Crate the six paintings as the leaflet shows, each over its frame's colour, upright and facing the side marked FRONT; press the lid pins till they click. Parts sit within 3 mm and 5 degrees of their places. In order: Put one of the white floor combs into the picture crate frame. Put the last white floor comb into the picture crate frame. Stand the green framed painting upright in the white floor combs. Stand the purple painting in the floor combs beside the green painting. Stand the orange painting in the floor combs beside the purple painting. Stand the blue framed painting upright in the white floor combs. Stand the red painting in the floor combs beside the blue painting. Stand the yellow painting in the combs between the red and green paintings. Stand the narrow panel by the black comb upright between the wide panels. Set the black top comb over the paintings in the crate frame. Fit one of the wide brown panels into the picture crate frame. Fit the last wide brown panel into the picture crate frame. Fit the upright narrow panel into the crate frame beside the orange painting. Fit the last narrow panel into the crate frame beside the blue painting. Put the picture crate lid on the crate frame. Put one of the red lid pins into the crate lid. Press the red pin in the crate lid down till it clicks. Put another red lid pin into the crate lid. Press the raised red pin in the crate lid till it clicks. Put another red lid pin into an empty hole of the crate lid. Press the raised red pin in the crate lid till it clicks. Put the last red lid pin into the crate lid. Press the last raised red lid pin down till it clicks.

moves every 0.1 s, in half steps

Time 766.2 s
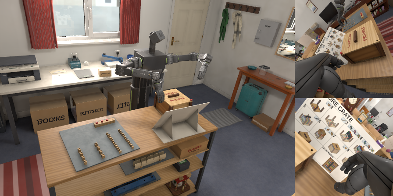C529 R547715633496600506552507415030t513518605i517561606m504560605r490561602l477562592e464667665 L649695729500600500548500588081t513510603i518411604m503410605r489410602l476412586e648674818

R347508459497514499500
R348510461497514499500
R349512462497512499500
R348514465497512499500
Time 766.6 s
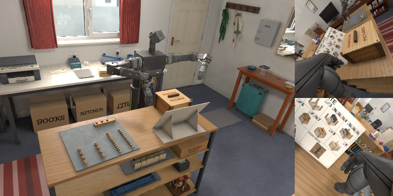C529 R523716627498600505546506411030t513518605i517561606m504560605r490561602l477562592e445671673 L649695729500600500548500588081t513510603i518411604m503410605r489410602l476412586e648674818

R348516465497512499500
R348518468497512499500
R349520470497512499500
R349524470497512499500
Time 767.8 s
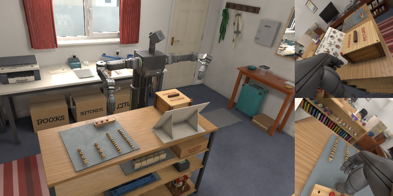C529 R453733613500600501528501404030t512518605i517561606m504560605r490561602l477562592e417682703 L649695729500600500548500588081t513510603i518411604m503410605r489410602l476412586e648674817

R415594491498506501500
R445590496497504502500
R470576498
R486554500498502501500
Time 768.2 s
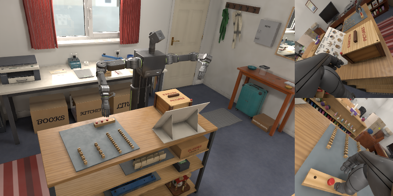C529 R444746612500600500526500403030t512518605i517561606m504560605r490561602l477562592e417682703 L649695729500600500548500588081t513510603i518411604m503410605r489410602l476412586e648674817

hold
R499514503
hold
hold
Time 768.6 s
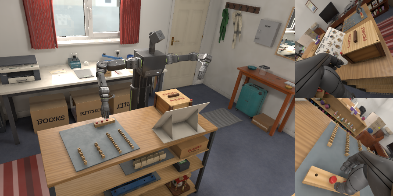C529 R444749612500600500525500403030t512518605i517561606m504560605r490561602l477562592e417682702 L649695729500600500548500588081t513510603i518411604m503410605r489410602l476412586e648674817

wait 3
R501502502
R504502502
hold
hold
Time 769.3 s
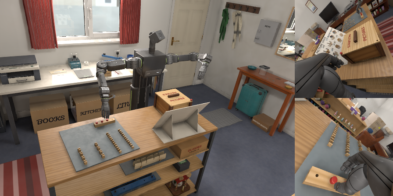C529 R445749612500600500525500403030t512518605i517561606m504560605r490561602l477562592e417682702 L649695729500600500548500588081t513510603i518411604m503410605r489410602l476412586e648674817

hold
hold
R499510503
R501522504
R501532504499500498500
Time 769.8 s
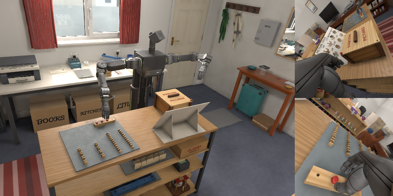C529 R445751613500600500525500403030t512518605i517561606m504560605r490561602l477562592e417682702 L649695729500600500548500588081t513510603i518411604m503410605r489410602l476412586e648674817

R502538503
R499536503
R499530503
hold
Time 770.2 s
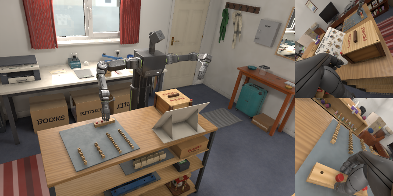C529 R445756613500600499525499403030t512518605i517561606m504560605r490561602l477562592e418682700 L649695729500600500548500588081t513510603i518411604m503410605r489410602l476412586e648674817

hold
hold
Rt500504500i500496500m500498501r500497500l500497500
R500502500t500506500i500494500m500496501r500495500l500495500
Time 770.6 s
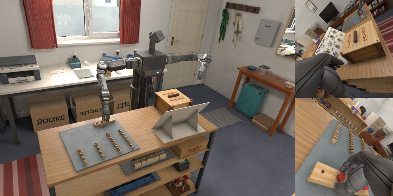C529 R445757613500600499525499403027t513520605i517559606m504560605r490560602l477561592e419682700 L649695729500600500548500588081t513510603i518411604m503410605r489410602l476412586e648674817

Rt500506500i500494500m500495500l500495500
Rt500505500i500494500m500494500r500495500l500495500
R499502503t500505500i500494500m500494500r500495500l500495500
Rt500505500i500494500m500495500r500495500l500495500
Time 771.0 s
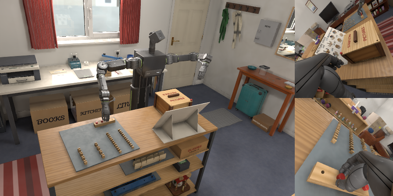C529 R445757613500600499525499403014t513526605i517552606m504553606r490553602l477555592e419682699 L649695729500600500548500588081t513510603i518411604m503410605r489410602l476412586e648674817

Rt500505500i500493500m500494500r500495500l500495500 L499502503
Rt500502499i500497499m500499499r500494500l500494500
Rt501508498i500495498m500498499r500493500l500494500
Rt501514495i500493497m500497498r500495500
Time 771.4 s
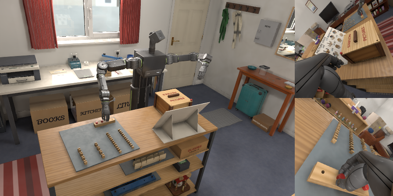C529 R445757613500600499525499403011t513527605i518550606m504552606r490546602l477548592e419682700 L649695729500600500548500588081t513510603i518411604m503410605r489410602l476412586e648674817

Rt502517494i499491497m500496498
Rm500495498
Ri499490497m500494498r500499500l500499500
Rt501514495i500489496
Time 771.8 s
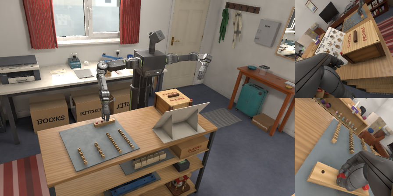C529 R445757613500600499525499403009t513529604i518550606m503552606r490544602l477546592e419682700 L649695729500600500548500588081t513510603i518411604m503410605r489410602l476412586e648674817

hold
hold
R498486501
R501466502
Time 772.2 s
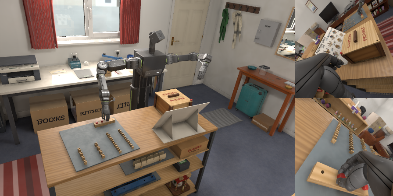C529 R445756613500600499525499403009t513529604i519549606m503552606r490544602l477546592e419682700 L649695729500600500548500588081t513510603i518411604m503410605r489410602l476412586e648674817

R507438503
R516414506
R534398509500502500500e489504527
R556390513500504500500i499493498m501492497
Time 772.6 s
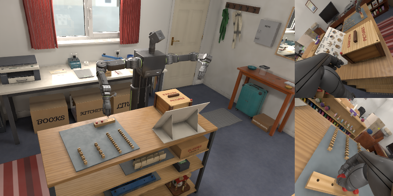C529 R448742613500600499525499403008t513529604i519548605m503552606r490544602l477546592e417682703 L649695729500600500548500588081t513510603i518411604m503410605r489410602l476412586e648674817

R579396518500506500500
R599404524500506500500
R612418529500506500500
R622430533500506500500
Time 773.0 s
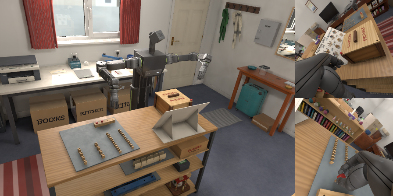C529 R464727617500600499522499402008t513529604i519548606m503552606r490544602l477546592e417681703 L649695729500600500548500588081t513510603i518411604m503410605r489410602l476412586e648674817

R628440538
R631448543500504500500
R632454548
R632458552
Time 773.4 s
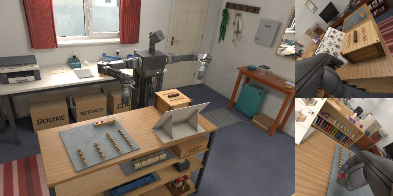C529 R485719623500600499519499402008t513529604i519548606m503552606r490544602l477546592e421679696 L649695729500600500548500588081t513510603i518411604m503410605r489410602l476412586e648674817

R631464558
R629468562499498498500
R627472567499496498500e559470437
R627478570499494498500e567466435
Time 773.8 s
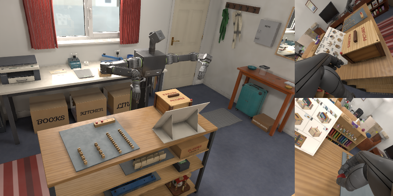C529 R506713632500600499521499402008t513529604i519548606m503552606r490544602l477546592e429676686 L649695729500600500548500588081t513510603i518411604m503410605r489410602l476412586e648674817

R626482576500492500500t501513496i498493497m501491496e579454434
R623484579500492500500e588440438
R622486585500490500500e597426444
R617490588500488500500e604412454
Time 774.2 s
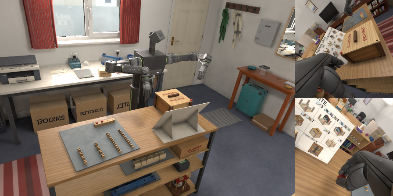C529 R526710645500600498525498403009t513528604i517547605m503552606r490544602l477546592e442668676 L649695729500600500548500588081t513510603i518411604m503410605r489410602l476412586e648674818

R615492592500488500500e613398464
R612496594502486499500e620390479
R607498598502484499500e628384495
R603500600500484500500e633390506
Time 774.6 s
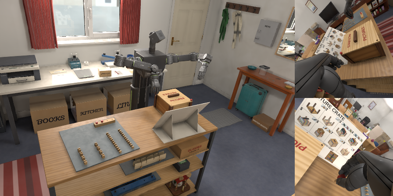C529 R545709659500600498533498406009t513528604i517547605m503552606r490544602l477546592e461651671 L649695729500600500548500588081t513510603i518411604m503410605r489410602l476412586e648674818

R601500604499482498500e637398520
R600500606499480498500e635420524
R597502609500480500500
R595502612502478499500
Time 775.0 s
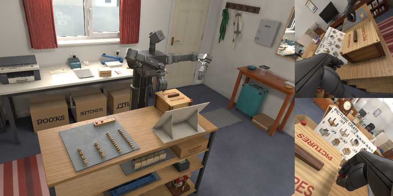C529 R561709676500600497542498409009t513528604i517547605m503552606r490544602l477546592e483637673 L650695729500600500548500588081t513510603i518411604m503410605r489410602l476412586e648674818

R592502615502476499500
R591502617502476499500
R588500620502474499500
R584502622502474499500
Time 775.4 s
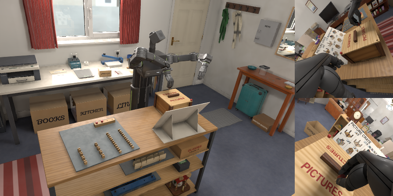C529 R576709694500600498554498416009t513528604i517547605m503552606r490544602l477546592e503635677 L650695729500600500548500588081t513510603i518411604m503410605r489410602l476412586e648674818

R581502624501472497500
R578502623501472497500e600498551
R571506616501474497500e592502552
R561512601502476499500e581518540
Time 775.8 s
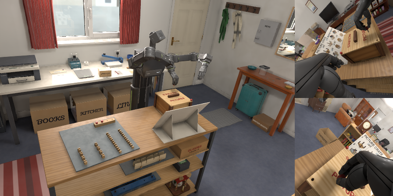C529 R589710713501600497565498424009t513528604i517547605m503552606r490544602l477546592e520635685 L650695729500600500548500588081t513510603i518411604m503410605r489410602l476412586e648674817

R544526574502482499500e563540516
R526534547502488499500e547556495
R511540524e532558486
R502536511t500509497i500497499m500493497e521548484
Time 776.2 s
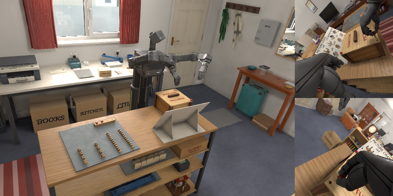C529 R594715721501600498570498429009t513528604i517547605m503552606r490544602l477546592e529642686 L650695729500600500548500588081t513510603i518411604m503410605r489410602l476412586e648674817

R499526506e511532488
hold
hold
R498504501
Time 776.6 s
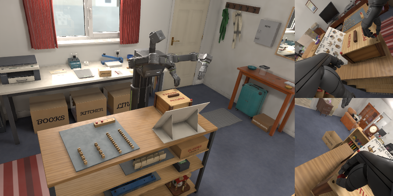C529 R594717721501600498570498429009t512528604i518548605m503552606r490544602l477546592e531647685 L650695729500600500548500588081t513510603i518411604m503410605r489410602l476412586e648674818

hold
R497502499
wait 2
R496500501
R493500500
hold
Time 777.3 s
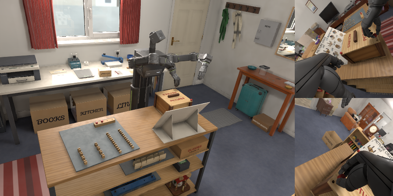C529 R594717721501600498570498429009t512528604i518548605m503552606r490544602l477546592e530647685 L650695729500600500548500588081t513510603i518411604m503410605r489410602l476412586e648674817

R494502499
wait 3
R498502501
R498506501499500498500
R500508500
